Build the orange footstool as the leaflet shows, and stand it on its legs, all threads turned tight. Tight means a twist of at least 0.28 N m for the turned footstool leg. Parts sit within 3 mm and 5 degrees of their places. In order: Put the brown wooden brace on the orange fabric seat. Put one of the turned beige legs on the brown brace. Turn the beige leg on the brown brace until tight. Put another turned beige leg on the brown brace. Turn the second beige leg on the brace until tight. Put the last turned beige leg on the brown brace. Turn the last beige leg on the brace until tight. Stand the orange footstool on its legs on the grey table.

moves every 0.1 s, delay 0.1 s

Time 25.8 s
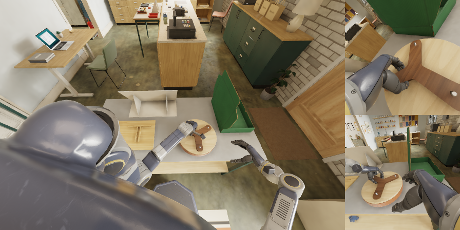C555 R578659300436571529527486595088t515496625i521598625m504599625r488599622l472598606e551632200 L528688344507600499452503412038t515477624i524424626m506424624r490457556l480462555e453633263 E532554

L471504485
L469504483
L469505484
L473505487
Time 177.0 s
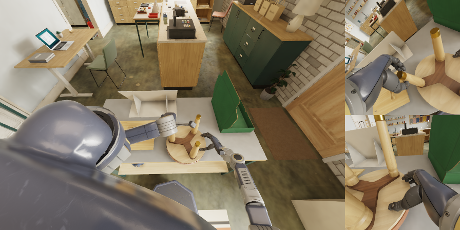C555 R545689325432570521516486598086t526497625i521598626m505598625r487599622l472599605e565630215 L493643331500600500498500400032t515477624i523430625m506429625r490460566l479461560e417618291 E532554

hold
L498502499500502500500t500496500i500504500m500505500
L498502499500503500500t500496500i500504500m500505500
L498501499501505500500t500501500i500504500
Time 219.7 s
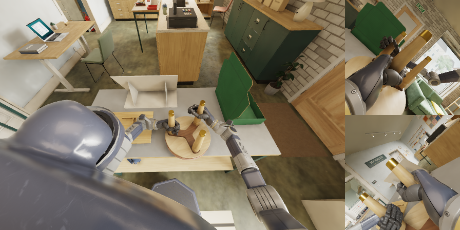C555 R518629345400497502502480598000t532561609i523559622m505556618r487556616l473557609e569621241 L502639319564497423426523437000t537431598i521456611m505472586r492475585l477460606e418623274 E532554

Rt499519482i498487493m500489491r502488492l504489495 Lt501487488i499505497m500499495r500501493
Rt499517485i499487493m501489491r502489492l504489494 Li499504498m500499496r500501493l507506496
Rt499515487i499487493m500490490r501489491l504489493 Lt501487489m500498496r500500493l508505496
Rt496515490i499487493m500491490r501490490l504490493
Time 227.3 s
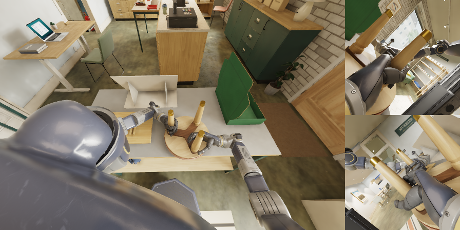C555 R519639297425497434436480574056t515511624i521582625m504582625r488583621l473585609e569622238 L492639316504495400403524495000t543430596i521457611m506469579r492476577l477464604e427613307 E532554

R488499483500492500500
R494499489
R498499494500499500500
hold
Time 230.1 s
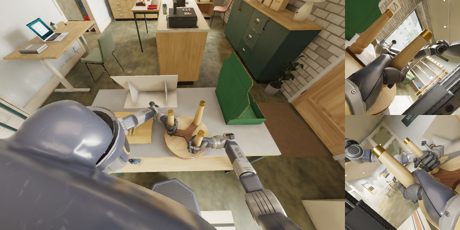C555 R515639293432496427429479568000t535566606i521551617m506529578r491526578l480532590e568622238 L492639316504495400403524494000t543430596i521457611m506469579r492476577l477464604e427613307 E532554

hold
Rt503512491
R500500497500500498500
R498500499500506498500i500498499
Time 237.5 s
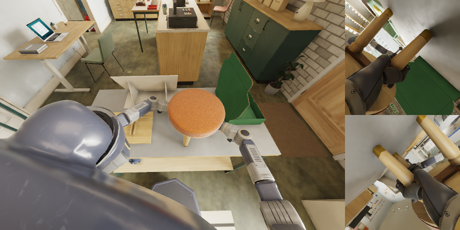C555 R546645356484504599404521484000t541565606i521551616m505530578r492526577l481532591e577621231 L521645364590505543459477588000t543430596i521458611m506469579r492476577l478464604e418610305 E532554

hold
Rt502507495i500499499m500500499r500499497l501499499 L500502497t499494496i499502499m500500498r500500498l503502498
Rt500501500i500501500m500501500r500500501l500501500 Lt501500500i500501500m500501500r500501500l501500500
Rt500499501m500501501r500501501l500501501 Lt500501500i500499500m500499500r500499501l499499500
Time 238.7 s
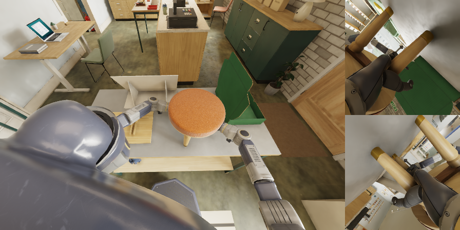C555 R545646355483503598404520482071t518500624i522588625m504583624r486586621l473584611e576621231 L522645364590503544458480588066t518499624i524414625m504421623r488416620l475412609e419611304 E532554

Rt500508501m500503501r501502501 Lt500493500i498498500m500492501r500496501l499499500
Rm500502500 Ll499497499
Rr500501500l500502499 Lm500498500r500498500
Rm500501500
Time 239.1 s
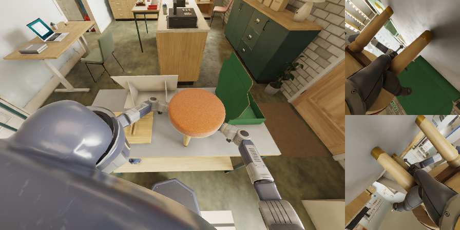C555 R545646355483503598404520482069t516504624i521589625m504588625r487589622l472590609e576621231 L522645364590503544458480588069t516495624i521411625m504412625r488412621l473410609e419611304 E532554

Lt499500500r500499500
Ll500501500
hold
R501500493500499500500 L497501497l500501501
R502500486500496500500 L491501494
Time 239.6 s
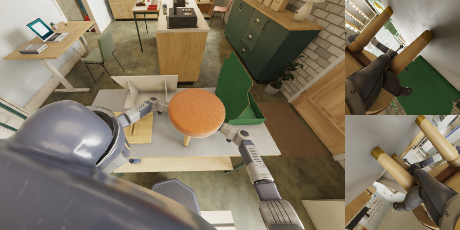C555 R545645355483503598404520482069t516504624i521589625m504589625r487589621l473587610e576622231 L522645364590503544458480588069t515495624i521411625m504411625r488411621l472410608e419611304 E532554

R504500479500493500500l499504499 L484500490
R505500473500490500500 L477499486l500499500
R507499468500489500500 L473499484
R510499467499488500500e515490503 L471499484
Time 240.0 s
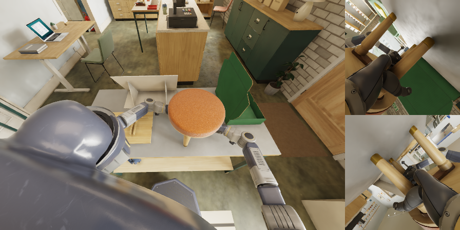C555 R546645346471502596406520471069t516504624i521589625m504589625r487589621l472591609e578622226 L514645360590503544458480588069t515495624i521411625m504411625r488411621l472409609e413612296 E532554

R514500468499487499500e518487507 L470499484
R519499470500488499500e517487509 L470499485
R521496473500490500500e516487510 L470497490
R524493477500493500500e516486511 L469494498
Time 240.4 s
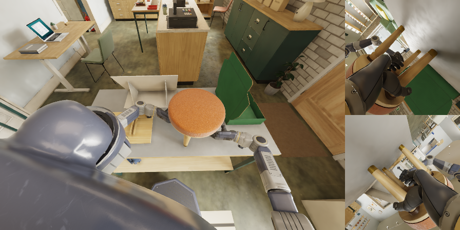C555 R553645333455503589413520455069t516504624i521589625m504589625r487589621l472591609e584619223 L500644355590503544458480588069t515495624i521411625m504411625r488411621l472410609e407611288 E532554

R527491483500496500500 L470491505
R529489488 L472488510
R522491491 L479491510e499489521
R509496494 L491496504
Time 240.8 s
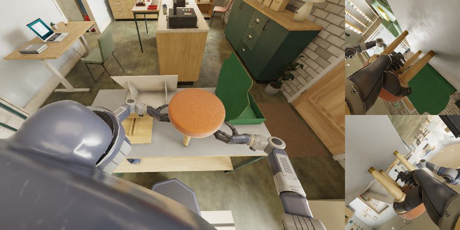C555 R565640327450503587415520451069t516504624i521589625m504589625r487589621l472591609e589616222 L488640358590503544458480588069t515495624i521411625m504411625r488411621l472410609e403607289 E532554

L498499499
R499500497
hold
R502500494 L495500497500501500500
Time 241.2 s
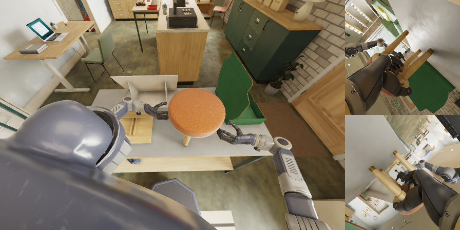C555 R566640327450503587415520451069t516504624i521589625m504589625r487589621l472591609e589616222 L487639359590503544458480588069t515495624i521411625m504411625r488411621l472410609e402607289 E532554

R508501490 L485500496500504500500
R513501485 L476500494500506500500
R517500481 L471500493500507500500
R519500479 L468500493500508500500
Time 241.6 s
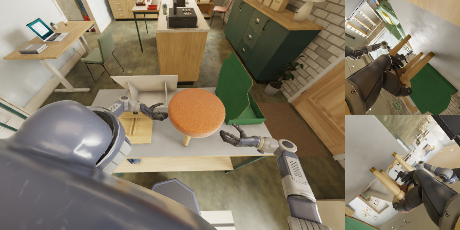C555 R572640322450503587415520451069t516504624i521589625m504589625r487589621l472591609e589616218 L477639357593503536465480592069t515495624i521411625m504411625r488411621l472410609e401604290 E532554

R520500479 L468500494500509500500
R515500484 L476500495500507500500
R506501491e509489512 L489500497
Re508490514 L498500497
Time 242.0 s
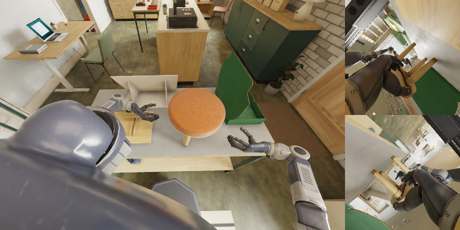C555 R578640316450503587415520451069t516504624i521589625m504589625r487589621l472591609e591615216 L467640355596503527474480594069t515495624i521411625m504411625r488411621l472410609e400601294 E532554

hold
hold
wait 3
R498501498
hold
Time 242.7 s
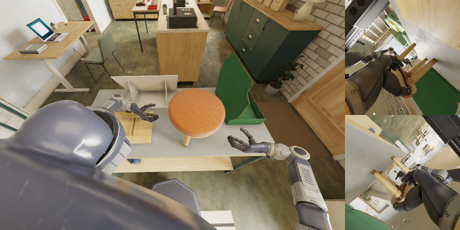C555 R578640316450503587415520451069t516504624i521589625m504589625r487589621l472591609e591615216 L467640355596503527474480594069t515495624i521411625m504411625r488411621l472410609e400601294 E532554

R499500497
hold
hold
hold
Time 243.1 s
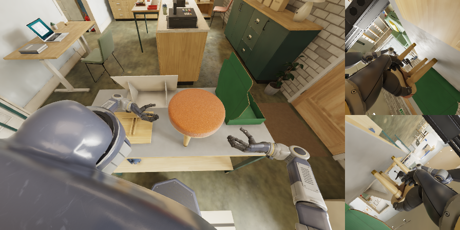C555 R578640316450503587415520451069t516504624i521589625m504589625r487589621l472591609e591615216 L467640355596503527474480594069t515495624i521411625m504411625r488411621l472410609e400601294 E532554

hold
hold
hold
hold
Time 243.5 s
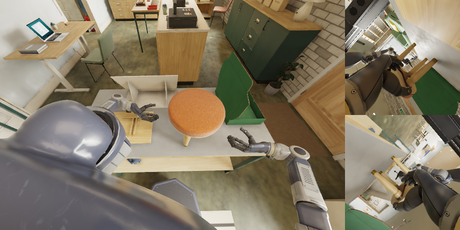C555 R578640316450503587415520451069t516504624i521589625m504589625r487589621l472591609e591615216 L467640355596503527474480594069t515495624i521411625m504411625r488411621l472410609e400601294 E532554

done
